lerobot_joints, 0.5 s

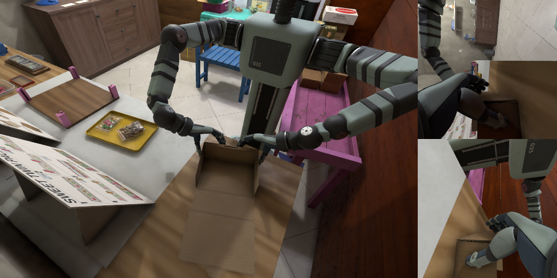R joints 103 14 25 65 -49 -64 -120, 502 -29 844, 12 55 -82, -87 46 18, 74, tips 14 -5 104, 18 82 106, 4 82 105, -10 82 102. L joints 113 53 42 117 3 -17 -141, 454 98 844, 45 -33 -83, 33 93 -19, 74, tips 14 5 104, 18 -82 105, 3 -82 105, -10 -82 103. Torso joints 651. Base. Camera 911 186 1380, -60 -33 -73, -51 86 3
{"right_j1.pos": 103.1, "right_j2.pos": 14.1, "right_j3.pos": 25.3, "right_j4.pos": 65.1, "right_j5.pos": -48.7, "right_j6.pos": -64.2, "right_j7.pos": -119.6, "right_grip.pos": 92, "right_thumb_x.pos": 13.6, "right_thumb_y.pos": -4.6, "right_thumb_z.pos": 104.3, "right_index_x.pos": 17.5, "right_index_y.pos": 81.6, "right_index_z.pos": 105.5, "right_middle_x.pos": 3.6, "right_middle_y.pos": 81.8, "right_middle_z.pos": 105.1, "right_ring_x.pos": -10.3, "right_ring_y.pos": 82.0, "right_ring_z.pos": 102.4, "left_j1.pos": 113.0, "left_j2.pos": 52.7, "left_j3.pos": 41.8, "left_j4.pos": 116.5, "left_j5.pos": 2.6, "left_j6.pos": -17.0, "left_j7.pos": -141.0, "left_grip.pos": 92, "left_thumb_x.pos": 13.7, "left_thumb_y.pos": 5.2, "left_thumb_z.pos": 104.3, "left_index_x.pos": 17.7, "left_index_y.pos": -81.6, "left_index_z.pos": 105.0, "left_middle_x.pos": 3.2, "left_middle_y.pos": -82.0, "left_middle_z.pos": 105.2, "left_ring_x.pos": -10.2, "left_ring_y.pos": -81.9, "left_ring_z.pos": 102.5, "t1.pos": 650.7, "forward.pos": 0.0, "left.pos": 0.0, "turn_left.pos": 0.0}

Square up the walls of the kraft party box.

{"right_j1.pos": 113.3, "right_j2.pos": 14.5, "right_j3.pos": 17.2, "right_j4.pos": 85.5, "right_j5.pos": -44.6, "right_j6.pos": -45.5, "right_j7.pos": -123.9, "right_grip.pos": 80, "right_thumb_x.pos": 11.7, "right_thumb_y.pos": 0.0, "right_thumb_z.pos": 105.0, "right_index_x.pos": 18.3, "right_index_y.pos": 81.5, "right_index_z.pos": 105.5, "right_middle_x.pos": 3.5, "right_middle_y.pos": 81.6, "right_middle_z.pos": 105.1, "right_ring_x.pos": -10.3, "right_ring_y.pos": 81.8, "right_ring_z.pos": 102.4, "left_j1.pos": 113.3, "left_j2.pos": 50.6, "left_j3.pos": 41.6, "left_j4.pos": 114.3, "left_j5.pos": 2.7, "left_j6.pos": -23.6, "left_j7.pos": -143.0, "left_grip.pos": 80, "left_thumb_x.pos": 11.6, "left_thumb_y.pos": -0.6, "left_thumb_z.pos": 105.0, "left_index_x.pos": 17.7, "left_index_y.pos": -81.8, "left_index_z.pos": 105.0, "left_middle_x.pos": 3.2, "left_middle_y.pos": -82.3, "left_middle_z.pos": 105.5, "left_ring_x.pos": -10.2, "left_ring_y.pos": -81.7, "left_ring_z.pos": 102.5, "t1.pos": 649.7, "forward.pos": 0.0, "left.pos": -0.1, "turn_left.pos": 0.0}
